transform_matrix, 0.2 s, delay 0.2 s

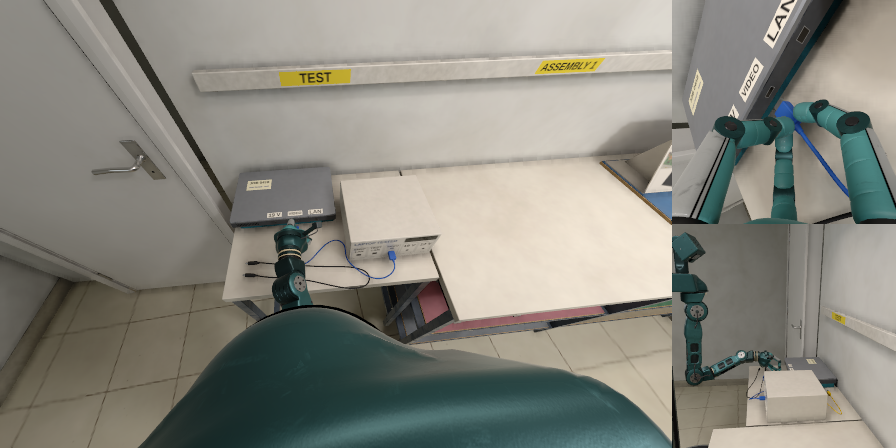R 525 -11 852, 76 -14 -63, -62 11 -78, 8, tips 0 2 144, 17 10 152, -13 7 152. Base. Head -17 55. Camera 99 -21 1467, 55 -17 -82, -30 -96 0
matrix: -0.181 -0.622 0.762 0.525 -0.984 0.108 -0.145 -0.011 0.007 -0.776 -0.631 0.852; gripper: 0.008; thumb: 0.000 0.002 0.144; index: 0.017 0.010 0.152; middle: -0.013 0.007 0.152
base: 0.000 0.000 0.000
head: -0.300 0.960

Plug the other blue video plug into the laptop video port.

matrix: -0.175 -0.615 0.769 0.538 -0.985 0.102 -0.142 -0.014 0.009 -0.782 -0.624 0.851; gripper: 0.012; thumb: 0.000 0.003 0.144; index: -0.019 -0.006 0.126; middle: 0.021 -0.007 0.125
head: -0.297 0.959
